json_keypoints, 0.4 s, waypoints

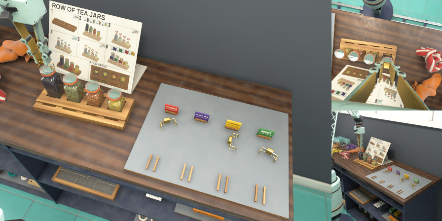R 616 259 1040, 0 0 -100, -5 100 0, 22. Base. Camera 50 -351 1656, 60 15 -78, 29 -96 4
{"arm": {"points": [616.1, 259.1, 1160.4, 617.2, 237.9, 1040.4, 615.2, 280.3, 1040.4]}, "base": [0.0, 0.0, 0.000]}

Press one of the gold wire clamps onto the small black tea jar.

{"arm": {"points": [615.8, 259.9, 1156.1, 616.9, 243.2, 1036.2, 615.4, 276.0, 1036.1]}, "base": [0.0, -0.3, 0.000]}
